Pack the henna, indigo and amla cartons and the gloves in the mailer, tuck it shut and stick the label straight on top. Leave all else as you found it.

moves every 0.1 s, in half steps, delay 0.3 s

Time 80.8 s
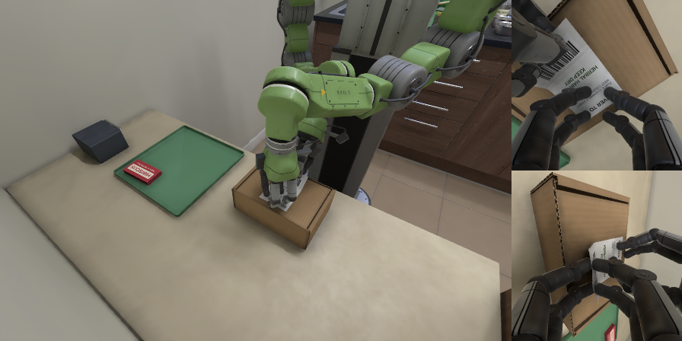C545 R522607358460571441460429442005t518487644i518507642m482508643r482488644e535584467 L511610341498600497526498403015t518517646i518486646m482485646r482516646e577560381

R498500496i500501500m500501500 Lt500501501i500489504
Ri500497499m500497499 Lm500495502
R498500496r500498500 Lt500500501
Rt500501500r500499500 Li500488504
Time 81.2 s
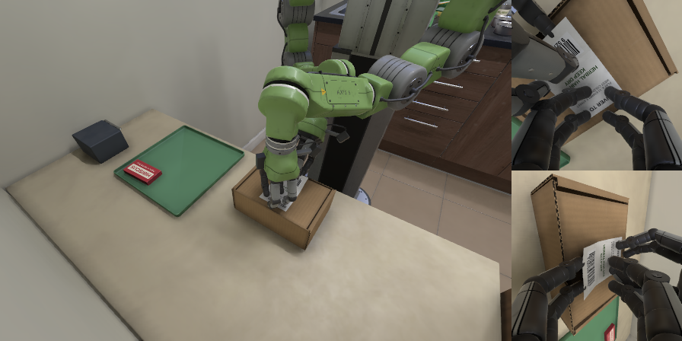C545 R522607358460571441460429441031t518476648i518523647m482523647r482476648e535584467 L511610341498600497526497404015t519517647i518486646m482485646r482516646e577560381

R498500496t500502500r500501500
R498498499t500503499r500502500 Lt500501500
R502494501t500504499r500503499 L505520503i500488504
R504492505r500503499
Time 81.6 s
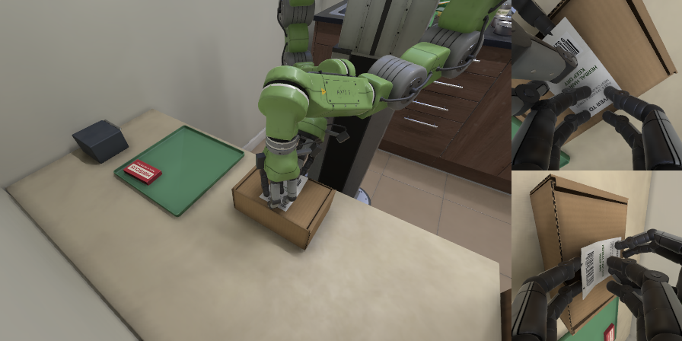C545 R522607357461571441460429441029t518476648i518521647m482521646r482475648e535584467 L511610340498600497526497404015t519516647i518485646m482484647r482516646e577560381

R506490509t500502499r500503499 Li500487504
R508486513t500502499r500503499
R510482514
R511482515r500502499
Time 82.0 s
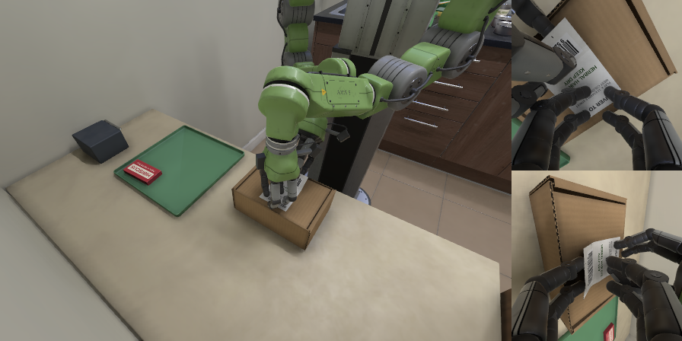C545 R522606358460571441460429442025t518480647i518521647m482521646r482478647e535584467 L511610340498600497526498403017t519516647i518484647m482483647r482516646e577560381

R511486513 Lt500499500i500492503
R509488509 L504522501498498499500m500499500
Rt500500499 Li500495502m500500501
Rt500499500 Li500495502
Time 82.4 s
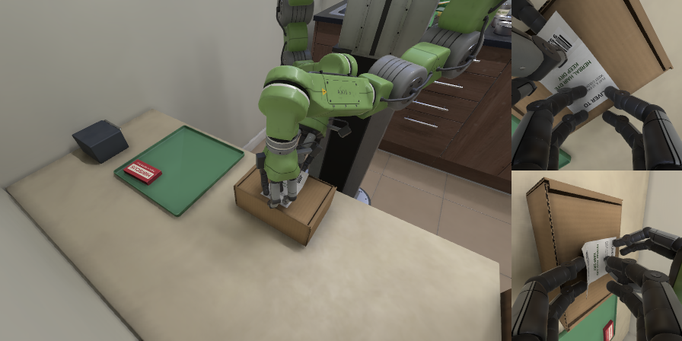C545 R524603360460570441460429442024t518480647i518521647m482521646r482480647e534583468 L511610341498600498526498403021t519517647i518480647m482481647r482516646e577560381

Li500496502m500501500
Li500497502
Lm500501500
R500502497 Lt500500499i500498502m500502500
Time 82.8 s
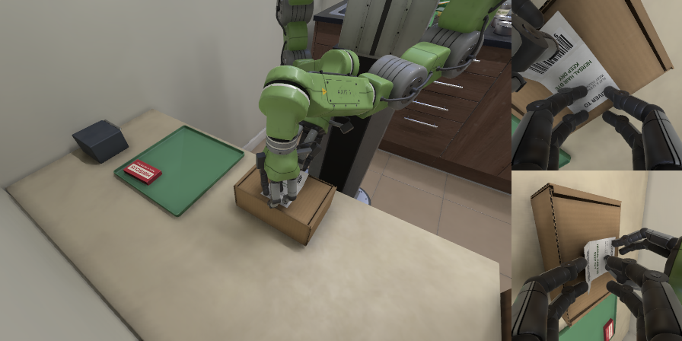C545 R524602361460571441460429442025t518480646i518521647m482521646r482480646e534583468 L511610341498600497526498404019t519516647i518480647m482482647r482516646e577560381

R499502494 Li500499502
Lm500502500
R500502497 Li500499502m500502500
Li500499502
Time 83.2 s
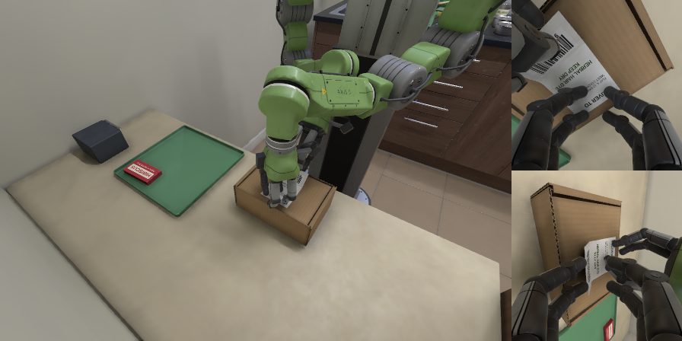C545 R524603360460571441460429442025t518480646i518521647m482521646r482480646e534583468 L511610341498600497526498404019t519516646i518481647m482483647r482516646e577560381

Li500500502m500502500
R499500504 L507518497t500503500i500497502m500498500r500503500
R500498517 L507512497i500496502
R496496534 L507502500t500503501
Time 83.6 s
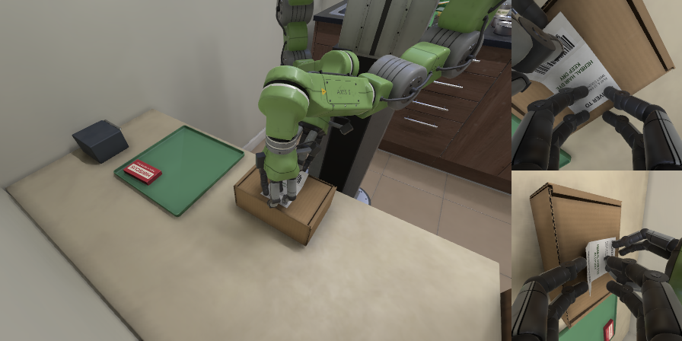C545 R524603360460571441460429442025t518480646i518521647m482521646r482480646e534583468 L511610341498600498526498404018t519516646i518482647m482483647r482516646e577560381

R482494553 L510492507m500498500
R461494568t500494500i500505500m500505500r500494500 L516486519
R441494573t500489500i500511500m500511500r500488500 L526484533i500499500
R426494573t500484500i500516500m500516500r500484500 L532490545i500502499
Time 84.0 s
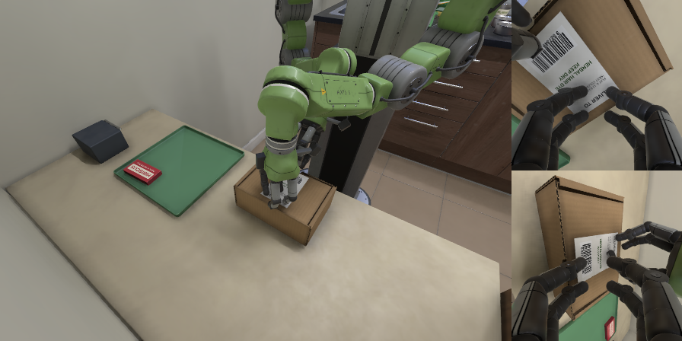C545 R522602366461571441460429441025t518480646i518521647m482521646r482480646e533582475 L511610341499600498527498404024t519519647i518479648m482481647r482519646e577560382

R420496571t500487500i500514500m500514500r500486500 L534496546i500503498
R425496564 L530504541
R433498556 L524512532
R452498540 L516516519
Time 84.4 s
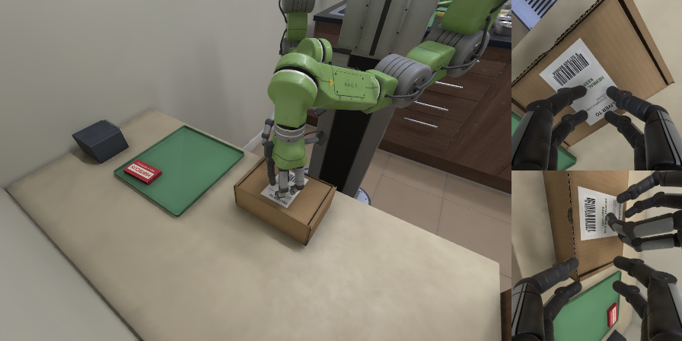C545 R506601383461571441460429441056t518464647i518536647m482536647r482465646e538578491 L517607350498600496527497404023t519519647i518480647m482481647r482519646e584562387

R475500521 L509518509
L503518502
L502516501
L502516501
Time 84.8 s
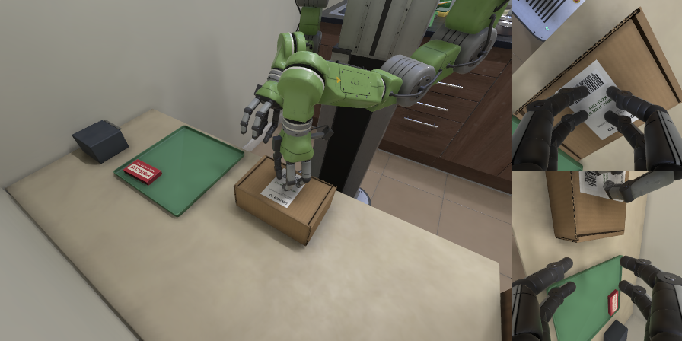C545 R498601390461571441460429441060t518462646i518538647m482538647r482462646e549575496 L520610353498600497527497404022t519519647i518481647m482481647r482519646e588564390

hold
Li500499501
Lt499499500m500500501
hold
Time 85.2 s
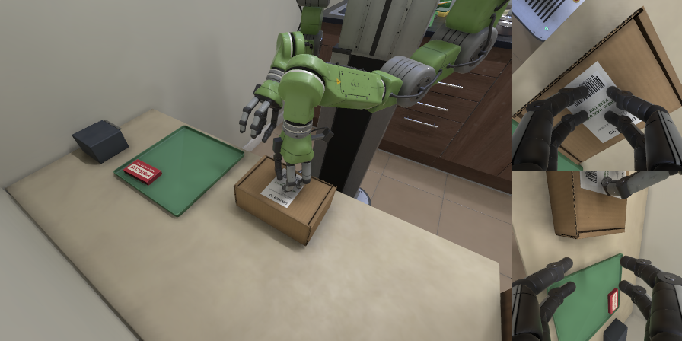C545 R498601390460571441460429442060t518462646i518538647m482538647r482462646e549575496 L520611354498600496527497404022t519520647i518482646m482481646r482519646e588564390

R498500499 L502512501t499505500i500492501m500494501r500506501
L502506501t500512499i500485500m500486500r500513500
L506494499t500520499i500476500m500478500r500521500
L512478494t500519499i500473499m500474499r500525499
L528462485t500509500i500485499m500483499r500516499
L549456473t500501501i500498500m500496500r500503500
L568460463i500505501m500504501r500496501
